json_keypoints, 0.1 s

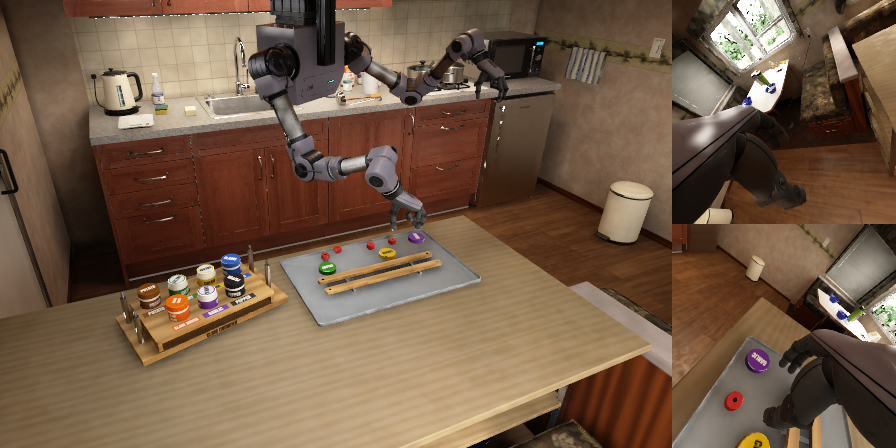R 546 -165 931, 0 -1 -100, 59 81 0, 59, tips 15 10 125, 24 84 125, 5 84 125, -11 40 66, -27 37 59. L 539 459 1214, 0 1 -100, -100 -1 0, 66, tips 15 -6 125, 24 -88 125, 5 -87 126, -11 -40 66, -27 -38 59. Base. Camera 1164 -1396 1673, -52 71 -48, 81 59 1
{"right": {"points": [545.3, -163.9, 1050.7, 522.3, -196.7, 930.8, 569.3, -132.7, 930.6], "thumb": [15.3, 9.7, 124.5], "index": [23.9, 84.1, 125.3], "middle": [5.0, 84.1, 125.4], "ring": [-11.3, 40.0, 66.0], "little": [-27.0, 37.5, 59.5]}, "left": {"points": [538.8, 458.5, 1334.0, 495.7, 458.7, 1214.0, 582.1, 459.6, 1214.1], "thumb": [15.3, -6.1, 124.6], "index": [24.2, -87.5, 125.4], "middle": [5.0, -87.4, 125.7], "ring": [-11.3, -39.9, 65.8], "little": [-27.1, -37.7, 59.0]}, "base": [0.0, 0.0, 0.000]}

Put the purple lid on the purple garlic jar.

{"right": {"points": [547.3, -135.4, 1045.7, 529.4, -171.1, 925.8, 566.3, -101.1, 925.6], "thumb": [14.9, 9.5, 124.5], "index": [23.6, 84.0, 125.3], "middle": [5.0, 84.5, 125.4], "ring": [-11.3, 40.0, 66.1], "little": [-27.2, 37.9, 59.6]}, "left": {"points": [538.9, 458.7, 1334.0, 495.6, 458.8, 1214.0, 582.1, 459.6, 1214.1], "thumb": [15.3, -5.9, 124.4], "index": [24.5, -88.1, 125.4], "middle": [5.0, -87.5, 124.9], "ring": [-11.6, -40.0, 65.0], "little": [-27.1, -37.8, 59.1]}, "base": [-0.1, -0.1, 0.000]}
